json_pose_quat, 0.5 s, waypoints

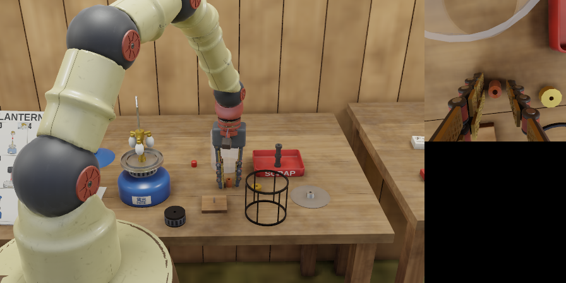R 635 -260 24, 1 0 -100, -4 -100 0, 33. Base. Camera -600 -268 825, 88 4 -48, 4 -100 -1
{"arm": {"position": [0.635, -0.260, 0.024], "rotation": [0.001, 1.000, -0.020, 0.004], "gripper": 0.033}, "base": [0.000, 0.000, 0.000]}

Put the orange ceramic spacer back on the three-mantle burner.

{"arm": {"rotation": [0.000, 1.000, -0.020, 0.003], "gripper": 0.009}}
